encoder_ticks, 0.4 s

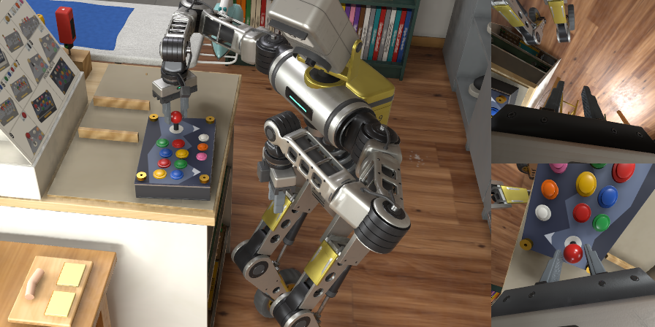R joints 89 74 -75 131 -81 100 -39, 317 -273 971, 0 0 -100, 99 13 0, 41. L joints 104 56 -78 136 -68 100 -113, 279 179 1017, 0 0 -100, 29 96 0, 34. Torso joints 368. Base. Camera 919 1088 2071, -40 -65 -65, -87 49 4
3058,2890,1194,3544,1124,3191,1605,41,3226,2683,1159,3599,1276,3185,758,34,368,0,0,2048

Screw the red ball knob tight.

3024,2887,1230,3543,1121,3199,1015,41,3226,2683,1158,3600,1276,3184,758,34,368,0,0,2048
